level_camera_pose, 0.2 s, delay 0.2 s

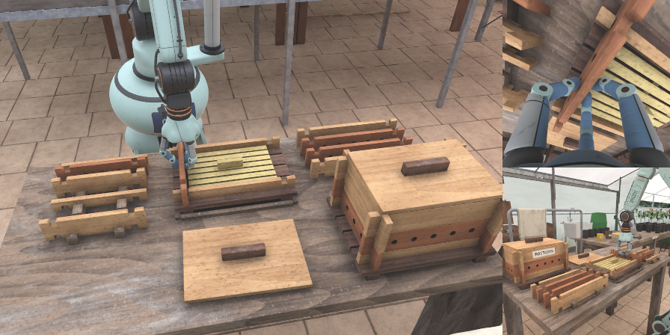R -185 692 852, -4 100 -1, 98 4 17, 16, tips 0 -19 146, 12 8 145, -13 8 145. Base. Camera 775, 0 64 77, 100 1 0
R454673463496600499598504517016t500500500i500500500m500500500 B500500500

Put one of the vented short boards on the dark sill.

R451661463497600499599503511043t500484500i516509501m485508501
